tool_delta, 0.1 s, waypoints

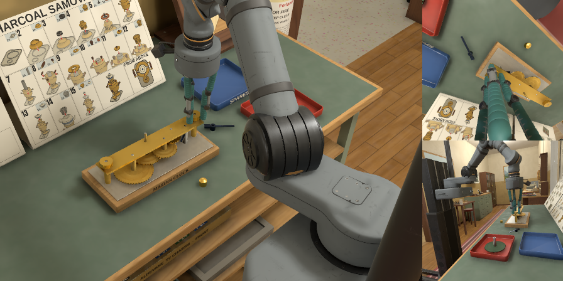R 11 917 1093, 0 100 0, 48 0 -88, 25. Base. Camera 1017, 4 67 74, 100 -5 0

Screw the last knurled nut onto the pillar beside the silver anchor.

R500499499500500533494 B501500500
